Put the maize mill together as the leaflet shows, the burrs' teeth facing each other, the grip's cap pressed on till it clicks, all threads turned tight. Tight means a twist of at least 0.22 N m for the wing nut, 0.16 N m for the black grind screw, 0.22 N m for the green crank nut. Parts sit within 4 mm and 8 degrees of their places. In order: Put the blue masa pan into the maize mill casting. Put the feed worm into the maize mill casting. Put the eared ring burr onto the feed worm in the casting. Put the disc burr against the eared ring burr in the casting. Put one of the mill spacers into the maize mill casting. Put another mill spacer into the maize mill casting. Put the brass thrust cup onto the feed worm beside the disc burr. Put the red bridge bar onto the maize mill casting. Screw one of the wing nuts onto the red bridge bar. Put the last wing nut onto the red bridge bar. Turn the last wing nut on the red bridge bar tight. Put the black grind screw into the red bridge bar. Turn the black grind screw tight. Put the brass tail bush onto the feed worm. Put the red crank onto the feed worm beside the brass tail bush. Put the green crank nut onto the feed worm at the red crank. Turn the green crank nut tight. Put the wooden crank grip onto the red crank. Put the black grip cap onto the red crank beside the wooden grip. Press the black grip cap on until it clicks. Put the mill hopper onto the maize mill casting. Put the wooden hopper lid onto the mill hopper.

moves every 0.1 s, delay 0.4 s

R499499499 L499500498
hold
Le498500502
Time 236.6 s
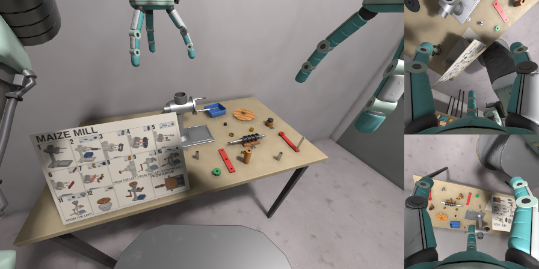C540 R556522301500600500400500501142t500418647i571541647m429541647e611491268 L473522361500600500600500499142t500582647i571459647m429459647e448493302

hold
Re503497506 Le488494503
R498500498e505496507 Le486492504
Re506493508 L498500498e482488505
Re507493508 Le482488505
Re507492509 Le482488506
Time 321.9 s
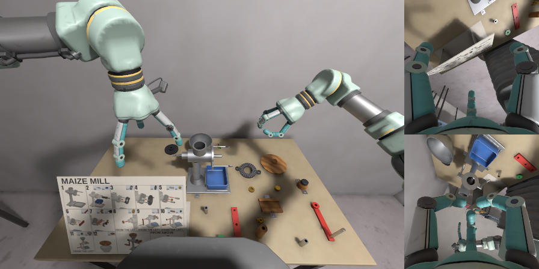C540 R556587362431573502499501400029t500477633i520510633m480510633e619561296 L465566323500600500600500499142t500582647i571459647m429459647e398512299

R500524501514483488500
R500524502513483488500t500497500i501501500m499501500
R500524502513483488500
R500524502512482488500
R500524502512482488500
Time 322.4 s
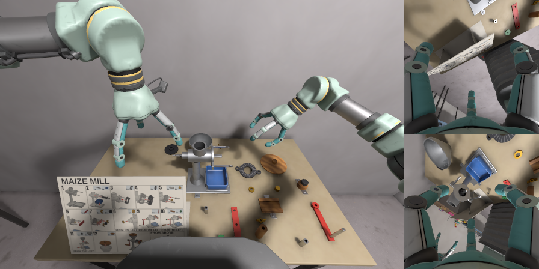C540 R556597364443582504521519404098t500444647i550528647m450528647e618561297 L465566323500600500600500499142t500582647i571459647m429459647e398512299

R500524501511482488500
R500524502510482487500
R500523502509481487500
R500523502509481487500
R500524502509481487500
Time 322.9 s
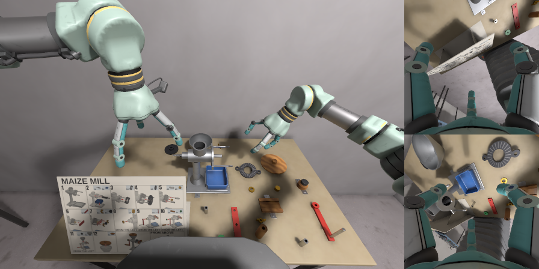C540 R557608365457590507549530418102t500441647i551529647m449529647e616562299 L465566323500600500600500499142t500582647i571459647m429459647e398512299

R500524502508481487500
R500524502507480487500
R500524502506480487500
R500524502506480487500
R501524502505481487500
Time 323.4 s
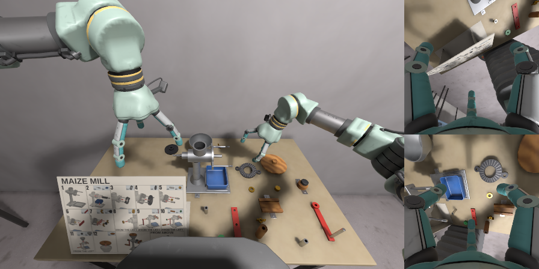C540 R558619366472595510574528439102t500441647i551529647m449529647e613563301 L465566323500600500600500499142t500582647i571459647m429459647e398512299

R500524502505480486500
R500524502504480486500
R500524502503480486500
R500524502502480486500
R500525502502480486500
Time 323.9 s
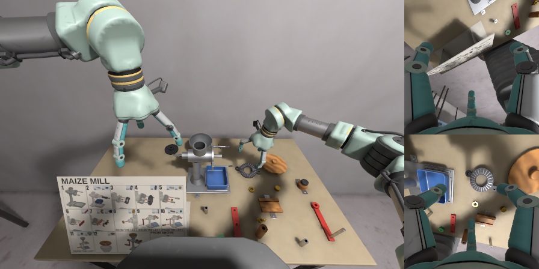C540 R559631368487598512593516467102t500441647i551529647m449529647e609564305 L465566323500600500600500499142t500582647i571459647m429459647e398512299

R501524501501481487500
R501520501501484489500
R501515500500488491500
R500508500500493494500
R500503499500497497500
